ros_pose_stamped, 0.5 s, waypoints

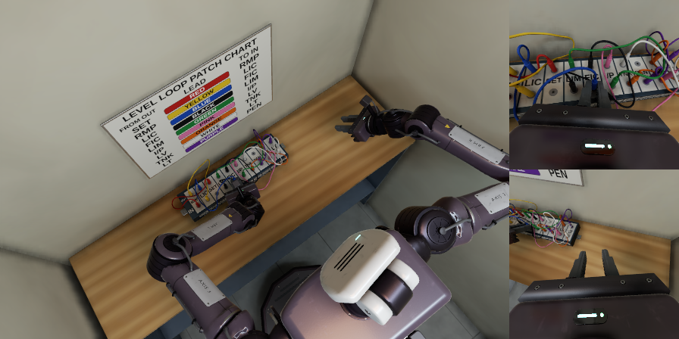R 465 -380 237, 67 24 -70, 35 -94 0, 29. L 567 -4 61, 79 -16 -59, -20 -98 0, 9. Base. Camera 109 148 1319, 34 -17 -93, -57 -82 -5
right_pose: {position: {x: 0.4651, y: -0.3803, z: 0.2375}, orientation: {x: -0.909, y: -0.163, z: -0.379, w: 0.067}}
right_gripper: {position: 0.0292}
left_pose: {position: {x: 0.5672, y: -0.0040, z: 0.0611}, orientation: {x: 0.888, y: -0.088, z: 0.449, w: 0.046}}
left_gripper: {position: 0.0093}
base: {forward: 0.0000, left: 0.0000, turn_left: 0.000}

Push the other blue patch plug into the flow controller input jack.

right_pose: {position: {x: 0.4675, y: -0.3800, z: 0.2366}, orientation: {x: -0.909, y: -0.161, z: -0.378, w: 0.068}}
left_pose: {position: {x: 0.5671, y: -0.0040, z: 0.0572}, orientation: {x: 0.896, y: -0.094, z: 0.431, w: 0.046}}
left_gripper: {position: 0.0005}
base: {forward: 0.0001, left: -0.0001, turn_left: 0.000}
